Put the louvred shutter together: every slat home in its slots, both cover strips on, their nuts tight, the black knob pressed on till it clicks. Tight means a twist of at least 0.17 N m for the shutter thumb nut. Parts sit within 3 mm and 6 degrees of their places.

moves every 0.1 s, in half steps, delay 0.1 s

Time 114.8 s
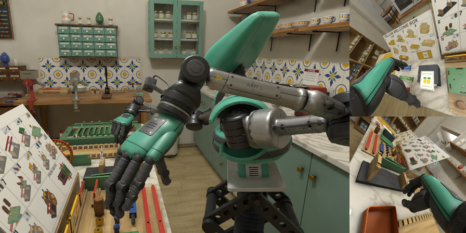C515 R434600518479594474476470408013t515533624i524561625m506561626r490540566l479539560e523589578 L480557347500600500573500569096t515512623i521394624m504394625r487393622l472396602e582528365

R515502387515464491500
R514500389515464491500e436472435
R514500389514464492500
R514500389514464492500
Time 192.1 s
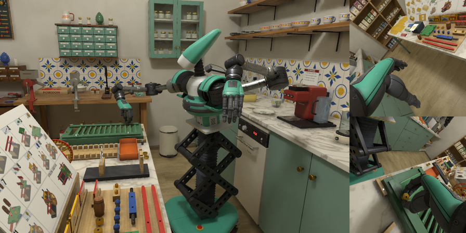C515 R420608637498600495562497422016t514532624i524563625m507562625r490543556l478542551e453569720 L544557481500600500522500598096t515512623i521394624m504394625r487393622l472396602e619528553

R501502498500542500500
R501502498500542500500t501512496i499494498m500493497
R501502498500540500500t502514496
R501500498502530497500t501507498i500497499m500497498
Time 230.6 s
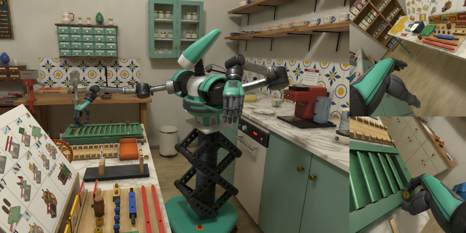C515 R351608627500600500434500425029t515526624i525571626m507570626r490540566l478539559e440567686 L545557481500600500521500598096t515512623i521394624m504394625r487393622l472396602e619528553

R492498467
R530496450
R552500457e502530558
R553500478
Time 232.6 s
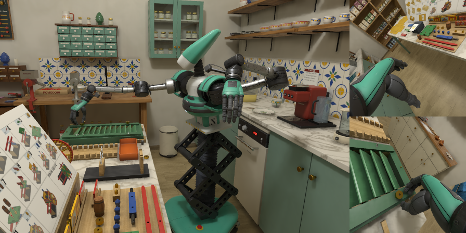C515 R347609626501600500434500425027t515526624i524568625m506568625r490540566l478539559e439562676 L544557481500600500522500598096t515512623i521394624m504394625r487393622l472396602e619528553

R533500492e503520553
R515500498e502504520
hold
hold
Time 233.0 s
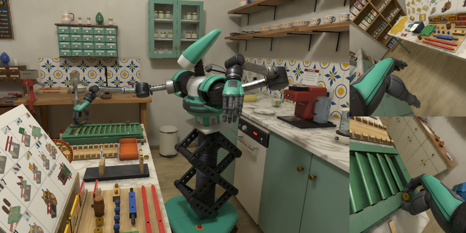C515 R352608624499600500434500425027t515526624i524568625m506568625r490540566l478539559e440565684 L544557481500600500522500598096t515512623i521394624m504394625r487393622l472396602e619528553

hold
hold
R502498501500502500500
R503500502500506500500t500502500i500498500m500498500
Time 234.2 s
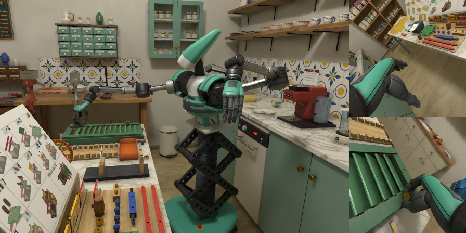C515 R353609624500600500430500429019t515532625i524565625m506567625r490540566l478539559e440566685 L544557481500600500522500598096t515512623i521394624m504394625r487393622l472396602e619528553

R500500500500536500500
R499500502500538500500t503518493i498490497m499492497r500500497
R499500502500538500500t504522491i498489496m499490496r500500497l501500498
R499498502500538500500t505523491i498488496l500500498
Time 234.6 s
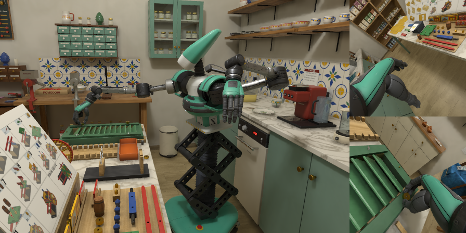C515 R353609624500600500416500445015t513534623i524562625m506565624r490540563l479540556e441566687 L544557481500600500522500598096t515512623i521394624m504394625r487393622l472396602e619528553

R498498503500538500500t507526489i498486495m500488496r500500497l500500498
R498498503500538500500t508529486i497485494m500487494r500500497l500500498
R496498502500538500500t509532484i496483493m499485493l500501498
R498498503500538500500r500501498l500501498
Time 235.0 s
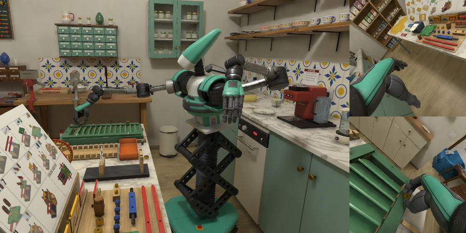C515 R353609624500600499404500471013t512535623i525561625m506564624r490540559l479540553e441566687 L544557481500600500522500598096t515512623i521394624m504394625r487393622l472396602e619528553

R498498503501538498500t510532484
R497498505503538499500m500486494r500501499l500501499
R497498505503530499500
R497498505502520501500t512532484r499501499l500501499
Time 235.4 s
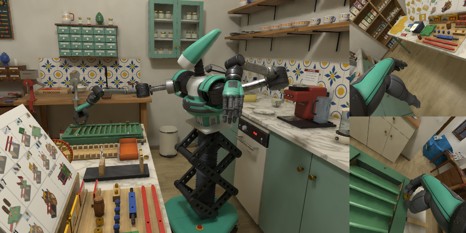C515 R353609623500600500400500496013t511535623i524561625m505564624r490541557l478541552e440566684 L544557481500600500522500598096t515512623i521394624m504394625r487393622l472396602e619528553

R496498507500514500500
R498498508500514500500
R498500508501514498500i497483493r500502499
R498500508501514498500e497490489
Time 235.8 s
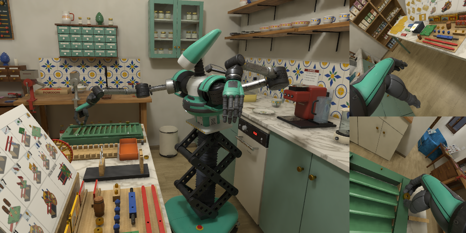C515 R353609623499600499400499505013t511535623i524561625m505564624r490541557l478542551e440566681 L544557481500600500522500598096t515512623i521394624m504394625r487393622l472396602e619528553

R498498508501514498500e497490489
R498498508500516500500e498492492
R498500508502516501500t514532484m500485494
R498498508502514501500
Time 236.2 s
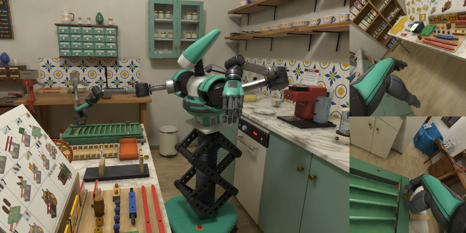C515 R353609623500600499401500514013t510535623i524561625m505564624r490543556l478542551e440565680 L544557481500600500522500598096t515512623i521394624m504394625r487393622l472396602e619528553

R498498508501514498500
R498500508501516498500
R499500502500500500500
hold
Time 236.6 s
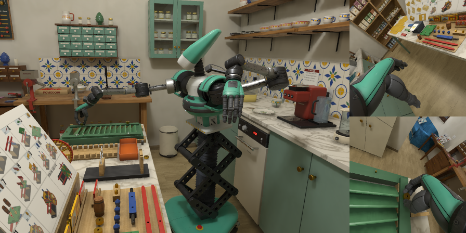C515 R353609623499600500403499523013t511535623i524561625m505564624r490543556l478542551e440564677 L544557481500600500522500598096t515512623i521394624m504394625r487393622l472396602e619528553

Rt515533483i496482492m500485493
hold
hold
Rt515531485i497483493m500486494
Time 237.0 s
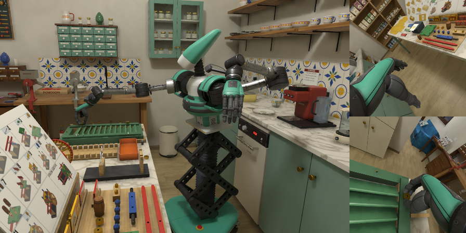C515 R353609623499600499402499519013t511535623i524561625m505564624r490543556l478542551e440565678 L544557481500600500522500598096t515512623i521394624m504394625r487393622l472396602e619528553

R501498503t508516494i498492497m500493497
Rt499500500i500501500m501500500
R499496502t500499500m500501500
R499492502t500498500i499501500m500501500
R503472499500500500500t501499500i499502500m499502500
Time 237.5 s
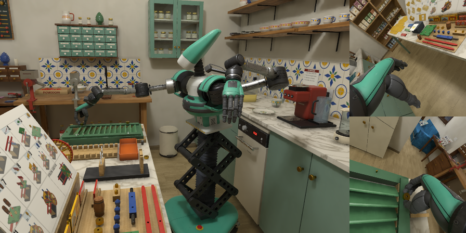C515 R353609623499600500402499519017t510532623i525562625m505566624r490543556l478542551e440564678 L544557481500600500522500598096t515512623i521394624m504394625r487393622l472396602e619528553

R510454495500498500500t501498500i500503500m500503500
R533450473500488500500t502492500i500506500m500506500r500500503l500499501
R557466453500478500500t503492501m501504501r500499504l501498505
R578484433500470500500t503494501m501502501r500496505l500498504
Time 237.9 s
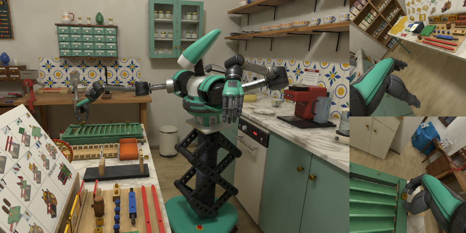C515 R357601620499600500401499514026t512528623i524567625m505570624r490543557l478541551e439562679 L544557481500600500522500598096t515512623i521394624m504394625r487393622l472396602e619528553

R587496427501468498500m501499501r500498506l501498504e502508513
R590504421501466498500m501499500r500500504l500499504e501506503
R591504420501466498500r500501503l501500504e502508497
R591508420499466497500t501500500r500500502e502512489
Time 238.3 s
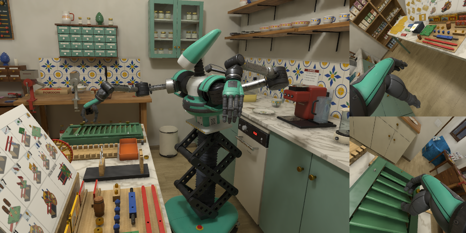C515 R373600605499600500400499492031t514524624i524570625m506570625r490541564l478539557e440564682 L544557481500600500522500598096t515512623i521394624m504394625r487393622l472396602e619528553

R591506420499466497500e502510485
R590508421501466498500r500499501l500500501
R592506422500466500500r500500501
R592506422500466500500r500500501
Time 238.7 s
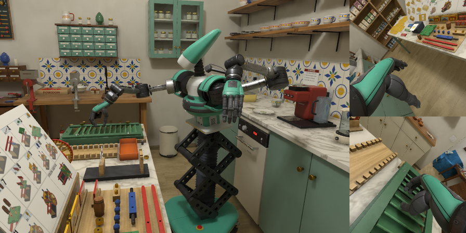C515 R392601589499600500405500469031t515524624i524570625m506570625r490540565l479539559e440566679 L544557481500600500522500598096t515512623i521394624m504394625r487393622l472396602e619528553

R590504421498466499500
R590506421501466498500e504502458
R590506421501466498500e505500456
R589506423500466500500e508502453
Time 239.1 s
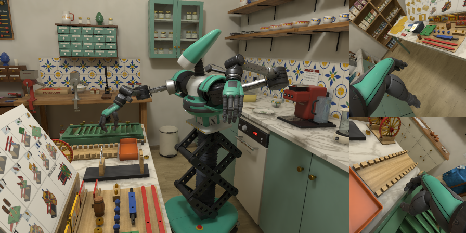C515 R410602573500600500415500448031t515524624i524570625m506570625r490540566l479539560e441568672 L544557481500600500522500598096t515512623i521394624m504394625r487393622l472396602e619528553

R589504423498466499500e511506451
R590506421498466499500e514504446
R590506421500466500500
R590506421500466500500
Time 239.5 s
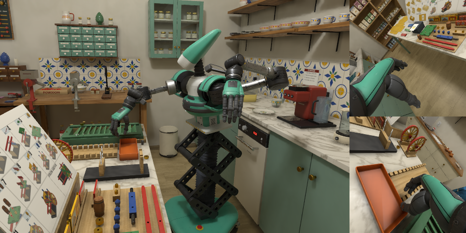C515 R428604557500600500430500429031t515524624i524570625m506570625r490540566l479539560e443568661 L544557481500600500522500598096t515512623i521394624m504394625r487393622l472396602e619528553

R589504423500466500500
R589506423498466499500
R589506423498466499500e527484437
R588510425498468499500e526460438
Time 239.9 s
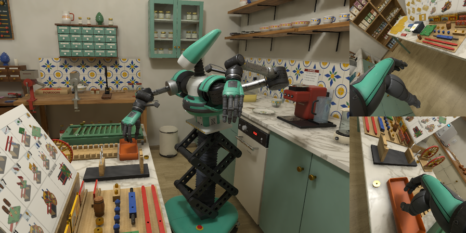C515 R446605542500600500448500414031t515524624i524570625m506570625r490540566l479539560e448569648 L544557481500600500522500598096t515512623i521394624m504394625r487393622l472396602e619528553

R580514430500470500500e526448441
R560524448500478500500e524462456
R536532468498486499500e517490473
R514524488
